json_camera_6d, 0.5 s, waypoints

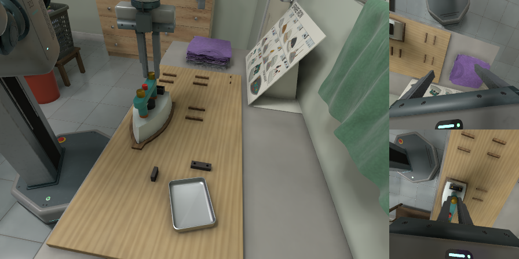R -120 -158 588, -6 73 68, 100 6 3, 20. L 5 -483 791, -7 73 68, -28 -67 69, 128. Base. Camera 448, 6 -73 -68
{"right": {"position": [-0.120, -0.158, 0.588], "rotation": [0.025, -0.684, 0.729, 0.998, 0.064, 0.026], "gripper": 0.020}, "left": {"position": [0.005, -0.483, 0.791], "rotation": [-0.959, 0.142, -0.246, -0.276, -0.669, 0.690], "gripper": 0.128}, "base": [0.000, 0.000, 0.000]}

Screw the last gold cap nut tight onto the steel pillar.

{"right": {"position": [-0.119, -0.158, 0.589], "rotation": [-0.139, -0.681, 0.719, 0.988, -0.049, 0.145], "gripper": 0.030}, "left": {"position": [0.005, -0.483, 0.791], "rotation": [-0.959, 0.141, -0.247, -0.276, -0.670, 0.689], "gripper": 0.128}, "base": [0.000, 0.000, 0.000]}
